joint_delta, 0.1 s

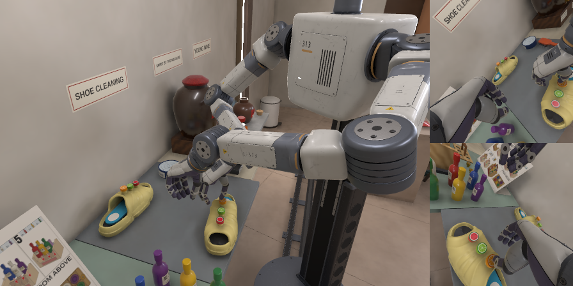R joints 30 38 -80 116 -1 -83 91, 402 -112 916, 0 1 -100, 99 -17 0, 35, tips 13 22 123, 21 72 125, 4 72 126, -13 73 122, -28 74 109. L joints 75 26 -96 92 76 -41 -1, 528 -28 1042, 0 0 -100, -36 93 0, 8, tips 15 -35 125, 21 -59 126, 4 -58 125, -13 -59 122, -27 -61 109. Torso joints 895. Base. Camera 766 564 1522, -43 -78 -45, -88 48 -1

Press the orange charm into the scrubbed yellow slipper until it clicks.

R498495484470488520513502t503499501i500500500m500501500r500500500l500500500 L500496501490510499490501t500500499i500500500m500500501r500500500l500500500 T499 B500500500
